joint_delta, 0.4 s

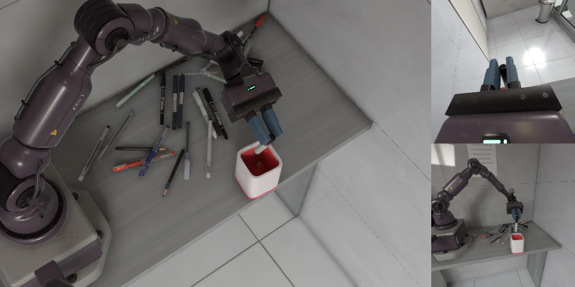R joints -11 44 -10 95 -66 79 -43, 425 -143 251, -11 -94 -31, -99 12 0, 15. Camera 6 -539 1248, 29 38 -88, 82 -57 2

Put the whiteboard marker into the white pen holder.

R510511495486493488493494
